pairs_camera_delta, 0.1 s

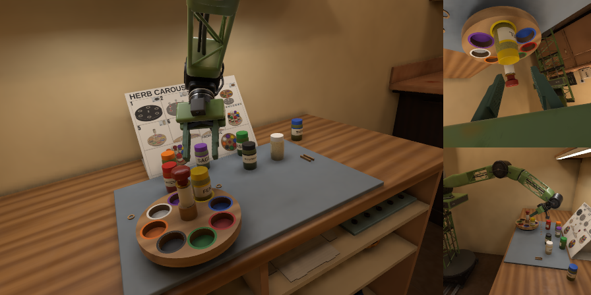R -46 22 514, 2 89 -45, 99 -8 -10, 52. Base. Camera 372, -11 -91 -39

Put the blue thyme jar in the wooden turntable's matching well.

position x=+1 y=+0 z=+1 rotation rx=+0.0 ry=+0.0 rz=+0.0 grip=-1 | base forward=+0 left=-32 turn_left=+0.0
